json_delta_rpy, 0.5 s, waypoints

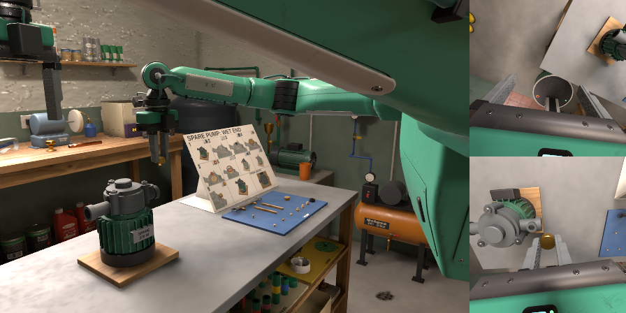R 715 -236 1077, 0 0 -100, -19 -98 0, 25. L 658 193 1225, 0 0 -100, 0 -100 0, 110. Base. Camera 229 518 1265, 33 -92 -21, -94 -34 -1

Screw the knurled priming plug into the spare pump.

{"right": {"position": {"x": 27.6, "y": 36.0, "z": -21.0}, "rotation": {"roll": 0.0, "pitch": -0.2, "yaw": 22.3}, "grip": 0.14}, "left": {"position": {"x": -0.3, "y": 0.4, "z": 0.1}}}
